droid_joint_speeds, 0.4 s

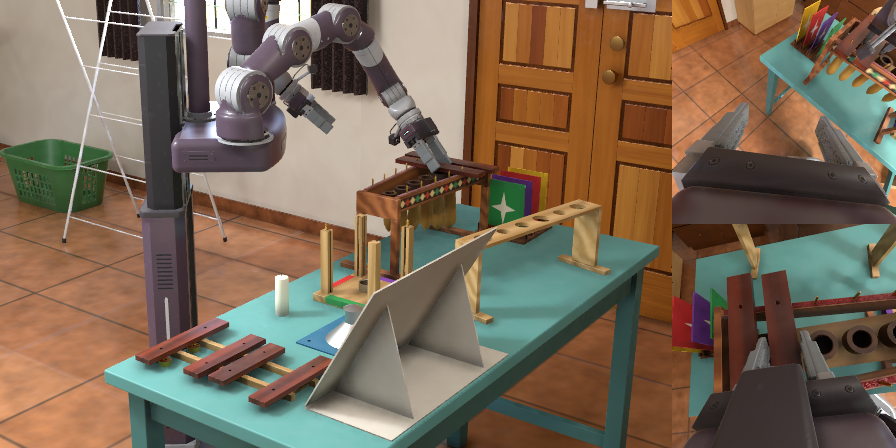R joints -40 55 10 78 118 -49 -53, 542 21 218, 51 -44 -73, -63 -78 3, 45. L joints 73 -8 60 133 104 50 -5, 267 298 259, 75 -9 -65, -9 -99 4, 94. Torso joints 788. Base. Camera 181 -2515 926, 4 95 -32, 100 -4 0

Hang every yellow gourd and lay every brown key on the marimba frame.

[0.00, -0.10, -0.02, 0.06, 0.05, -0.03, -0.07, 0.52, 0.00, 0.00, 0.00, 0.00, 0.00, 0.00, 0.00, 0.00, 0.000, 0.000, 0.000, 0.000]
